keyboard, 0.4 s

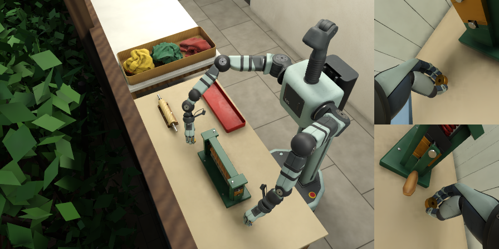R -99 1431 1025, 1 100 0, -5 0 -100, 22, tips 14 25 104, 18 61 105, 3 58 105, -10 54 102. L 171 1447 556, -1 100 -1, 92 1 39, 24, tips 13 -21 104, 19 -57 105, 3 -57 105, -10 -52 102. Base. Camera 1487, -7 78 62, 100 9 0

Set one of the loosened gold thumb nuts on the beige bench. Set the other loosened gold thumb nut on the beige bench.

R> a2 f31 w1 e3 x15 L> d1 f19 s2 x15
